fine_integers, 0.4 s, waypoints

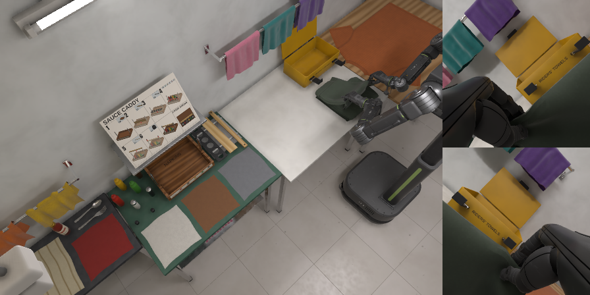R 446 -111 135, 53 0 -85, 85 -1 53, 0, tips 18 29 104, 18 44 106, 3 39 106, -11 38 102, -23 40 92. L 448 92 136, 53 -1 -85, -85 1 -53, 3, tips 9 -26 104, 18 -43 106, 2 -42 107, -11 -40 103, -24 -73 92. Base. Camera -94 1340 1821, 42 -24 -87, -64 -76 -10
44610,-11071,13484,19138,18978,5413,0,1780,2895,10418,1810,4352,10593,299,3946,10641,-1090,3824,10184,-2275,4024,9189,44805,9162,13574,-18984,19199,-5486,310,921,-2645,10382,1846,-4259,10567,230,-4173,10705,-1134,-3950,10277,-2357,-7251,9239,0,0,0

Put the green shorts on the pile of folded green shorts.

40808,-11163,9451,18088,17926,6749,0,1899,6939,7832,1385,1637,9027,488,2611,9783,-1081,3844,10220,-2267,4099,9188,41321,9089,9532,-17939,18154,-6844,0,1846,-6793,7920,1403,-1625,9024,531,-2598,9728,-934,-3314,9935,-2340,-7314,9236,1,-5,1
